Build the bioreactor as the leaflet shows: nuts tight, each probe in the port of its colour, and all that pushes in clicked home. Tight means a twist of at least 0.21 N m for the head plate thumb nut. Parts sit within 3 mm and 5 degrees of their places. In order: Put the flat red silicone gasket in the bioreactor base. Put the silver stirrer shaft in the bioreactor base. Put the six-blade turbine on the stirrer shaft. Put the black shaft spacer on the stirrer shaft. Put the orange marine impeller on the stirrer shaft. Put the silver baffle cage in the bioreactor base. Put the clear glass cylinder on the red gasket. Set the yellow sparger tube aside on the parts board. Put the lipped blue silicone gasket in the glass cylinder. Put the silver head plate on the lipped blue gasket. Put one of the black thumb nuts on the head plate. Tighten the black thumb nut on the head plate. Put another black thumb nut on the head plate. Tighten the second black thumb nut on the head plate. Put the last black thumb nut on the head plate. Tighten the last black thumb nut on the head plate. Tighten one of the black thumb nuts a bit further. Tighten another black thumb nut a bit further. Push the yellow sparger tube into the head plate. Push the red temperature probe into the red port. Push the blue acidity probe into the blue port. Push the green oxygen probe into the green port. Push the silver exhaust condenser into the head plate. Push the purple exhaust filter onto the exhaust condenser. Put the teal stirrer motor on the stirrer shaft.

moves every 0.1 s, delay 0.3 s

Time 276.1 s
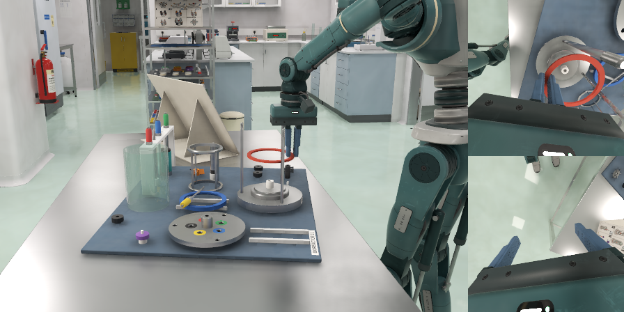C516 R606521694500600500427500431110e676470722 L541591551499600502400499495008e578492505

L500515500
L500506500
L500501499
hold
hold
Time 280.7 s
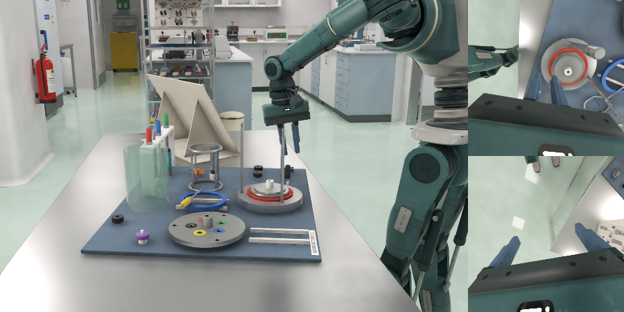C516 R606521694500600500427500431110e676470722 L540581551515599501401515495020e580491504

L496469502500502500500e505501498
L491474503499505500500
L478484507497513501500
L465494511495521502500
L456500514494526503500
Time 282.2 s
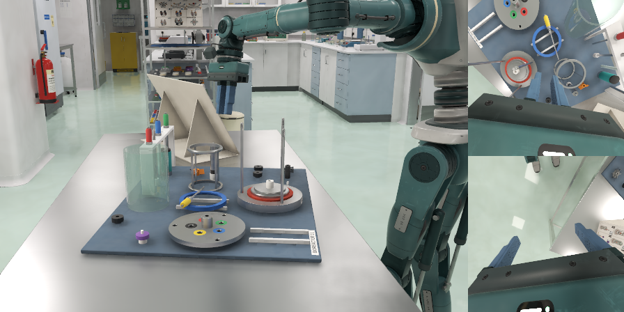C516 R606521694500600500427500431110e676470722 L492562566484597481441506580020e551501524

L449502520501531509500
L450502521502531509500
L450502521503530509500
L455507519503528508500e486507525
L463512516503524506500
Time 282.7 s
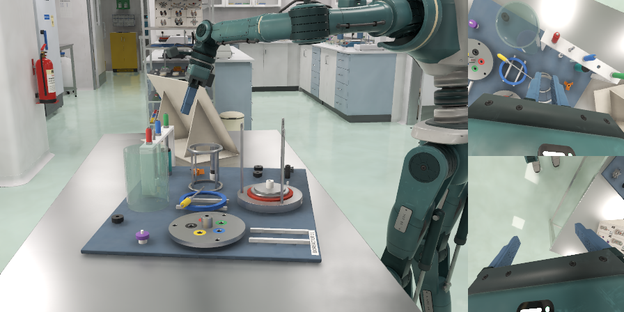C516 R606521694500600500427500431110e676470722 L465563577462593496493501600020e544507535

L475515510502515505500
L489517504502507503500
L497512501
L499505499
hold
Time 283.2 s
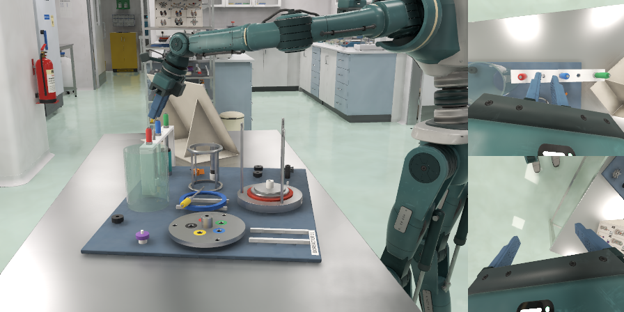C516 R606521694500600500427500431110e676470722 L446569585455588516532499595020e539512547

hold
hold
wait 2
L500506500499500500504
L500513500499501500500
L500519500
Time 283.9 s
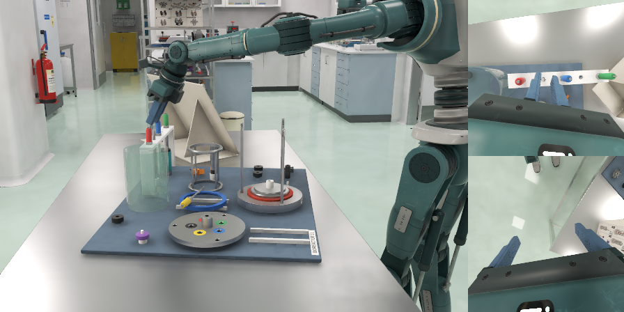C516 R606521694500600500427500431110e676470722 L446571585455587517533498594020e539512547

L500520500
L500518500
L500514500
L500508500
hold
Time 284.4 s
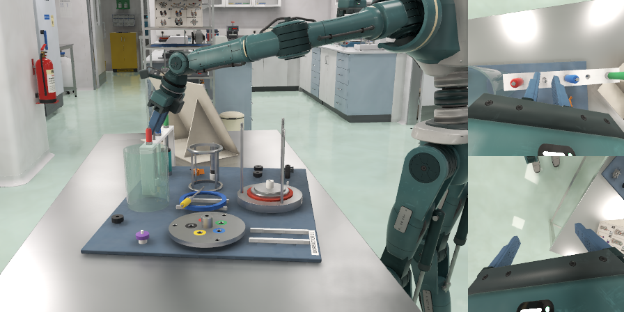C516 R606521694500600500427500431110e676470722 L446580585455588517534499594024e538515549

hold
hold
L500499500500500500476
hold
L500500500
hold
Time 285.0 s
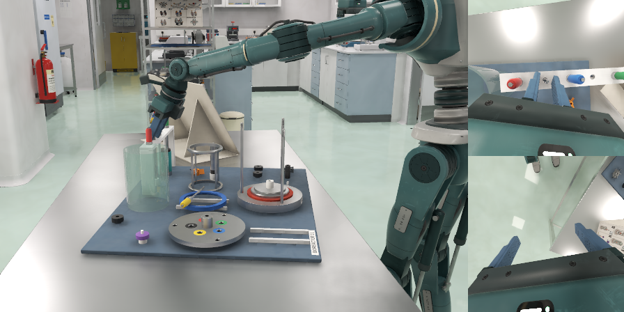C516 R606521694500600500427500431110e676470722 L446582585455588517534499594019e538516549

hold
hold
L500496500
L500487500
L500477500
L500470500
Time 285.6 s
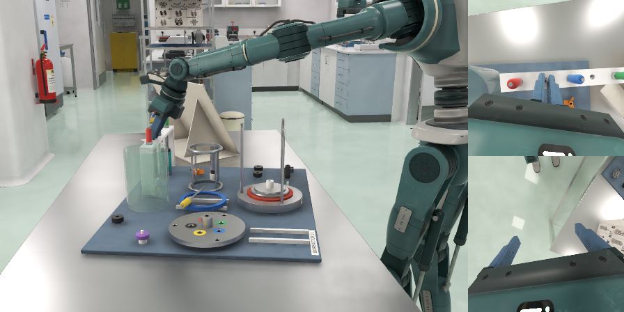C516 R606521694500600500427500431110e676470722 L446582585455588517534499594007e538516549

L500467500
L500466500
L500466500
L500466500
L500467501
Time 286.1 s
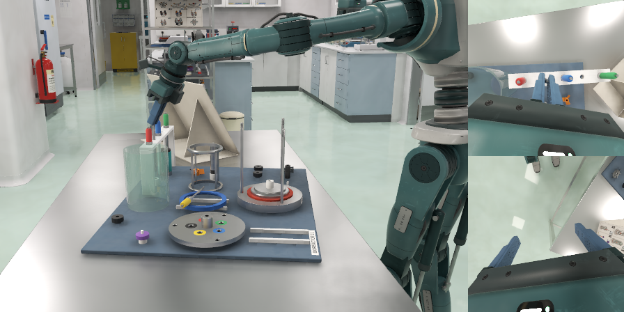C516 R606521694500600500427500431110e676470722 L446568585455588517534499594007e539511546

L499466500
L501468499500501500500
L503473499500504500500
L509481497500508500500
L518491493500511500500
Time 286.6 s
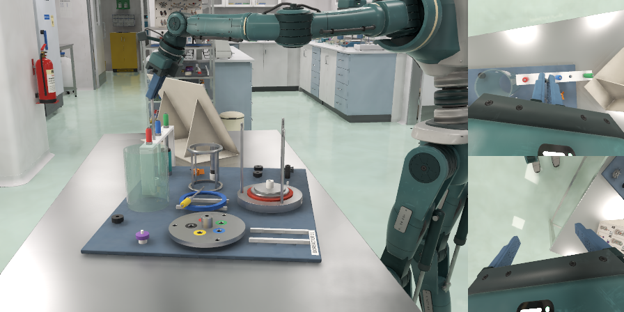C516 R606521694500600500427500431110e676470722 L446550585455588517534499594007e539506545

L528498489500514500500
L537502485500517500500
L542505483500518500500
L544507482500519499500
L545508482500519499500
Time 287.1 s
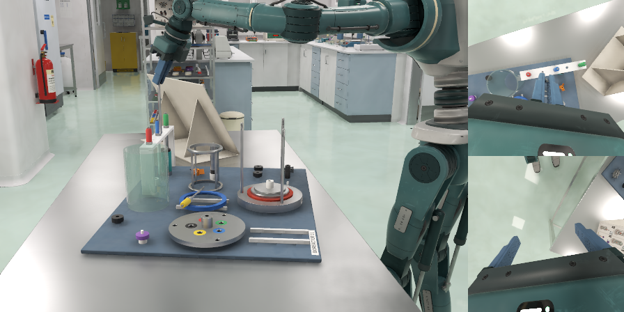C516 R606521694500600500427500431110e676470722 L455543581458587525551500586007e546503532

L545508482500519499500
L545508481500519499500e532490473
L545507481501519499500e532494476
L545507481501519499500
L545508481500519499500
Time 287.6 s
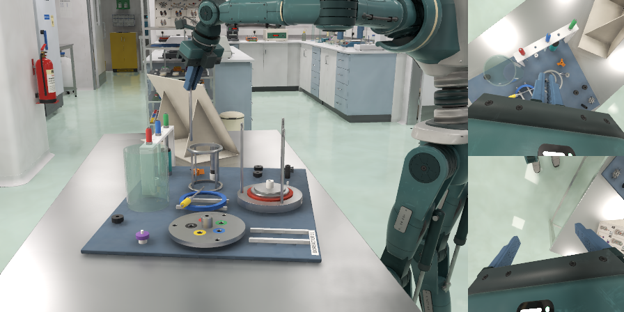C516 R606521694500600500427500431110e676470722 L479547572468588536577501564007e563496514

L546508481500519500500
L546507481500519500500
L545507481500519499500e532500487
L544509481500519499500e530504489
L540510483500518499500
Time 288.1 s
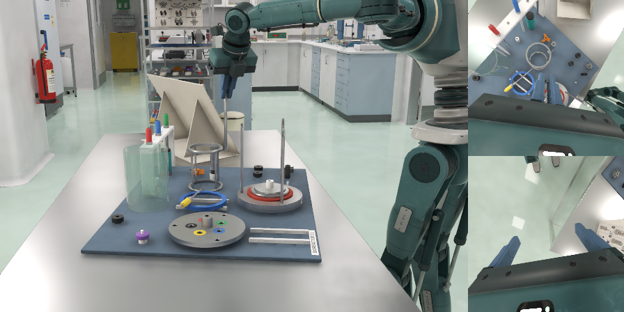C516 R606521694500600500427500431110e676470722 L503551562482588545594502534007e581493504

L535512485500517499500
L527516488500515499500
L516521493500512500500
L507523497500508500500
L502522499
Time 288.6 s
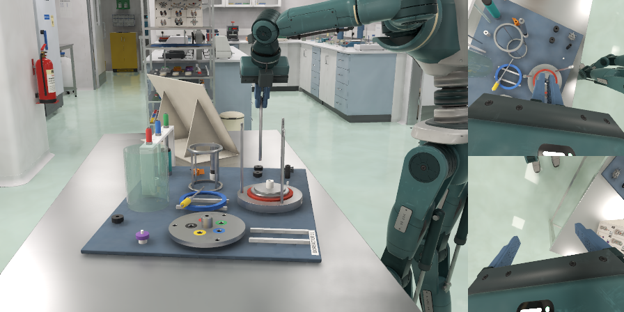C516 R606521694500600500427500431110e676470722 L524556553498588547600501502007e594494500

L500515500500501500500
L500507500
hold
hold
hold
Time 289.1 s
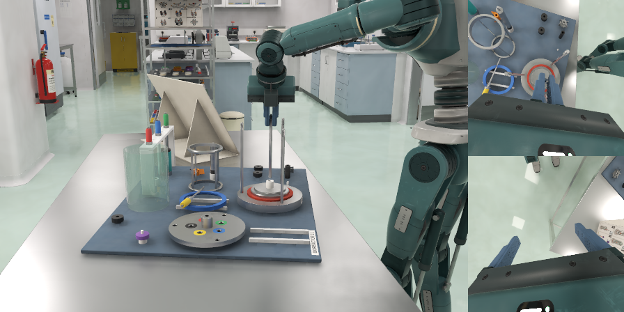C516 R606521694500600500427500431110e676470722 L527566552502588548600501492007e592496500

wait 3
L500500499
L500502498
L501504498
L500505499e499505500
L500505500
L500505500
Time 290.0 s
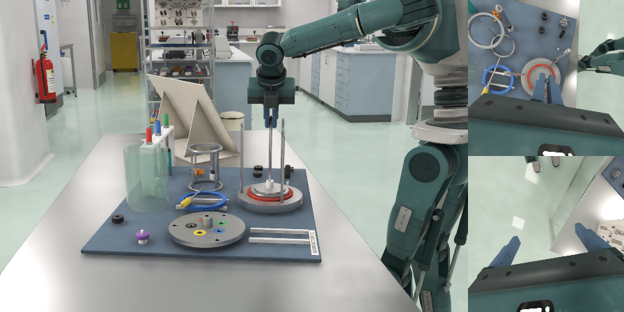C516 R606521694500600500427500431110e676470722 L527567551502588548600502493007e592496500

L500505500
L500505500
L500505501499500500500
L500505500
L501505500
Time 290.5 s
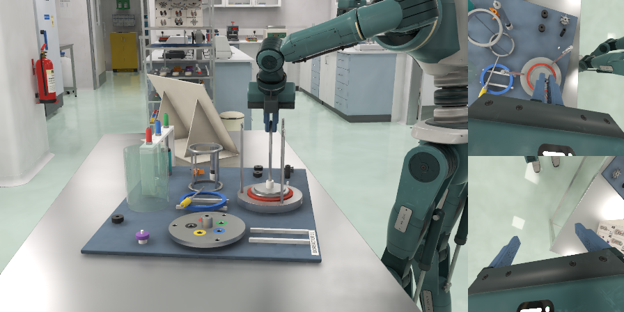C516 R606521694500600500427500431110e676469722 L527570551502588548600501493007e592498500

L501505500
L501506500
L501507500
L500500500
hold
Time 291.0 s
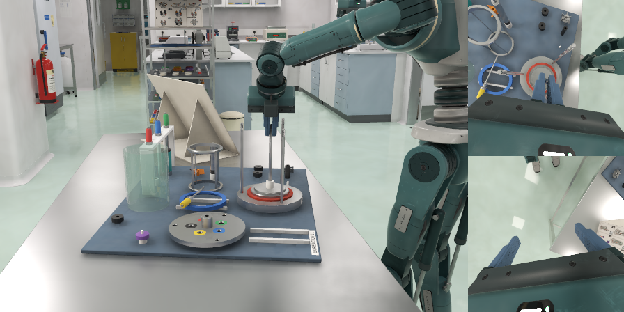C516 R607521694500600500427500431110e676469722 L527572551502588547600502493007e591498500

hold
hold
hold
hold
L501500500500500500540
